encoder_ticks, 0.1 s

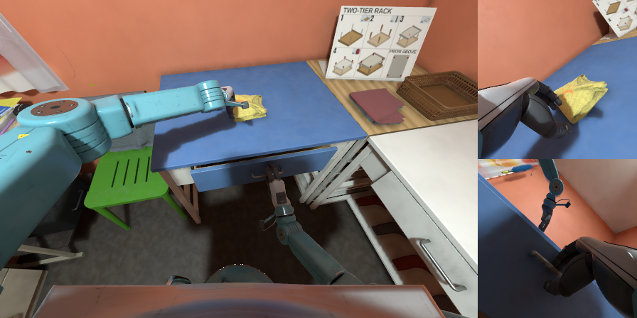R joints 9 8 -31 63 27 52 -17, 509 -115 700, 92 18 -34, 34 6 94, 34, tips 16 22 124, 21 72 125, 4 71 125. L joints 87 14 -93 70 33 -50 83, 693 23 858, 22 -21 -95, -98 -3 -22, 40, tips 15 -19 125, 21 -74 125, 4 -74 125. Torso joints 246. Base. Head 0 55. Camera 165 0 1289, 57 0 -82, 0 -100 0
2148,2139,1699,2760,2353,2641,1855,34,16,22,124,21,72,125,4,71,125,3038,2211,988,2841,2424,1482,2996,40,15,-19,125,21,-74,125,4,-74,125,246,0,0,2048,2047,2674

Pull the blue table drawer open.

2148,2140,1700,2760,2353,2640,1855,27,16,26,124,21,68,125,4,66,125,3038,2211,988,2842,2424,1482,2996,41,15,-20,125,21,-74,125,4,-75,125,246,0,0,2048,2047,2673
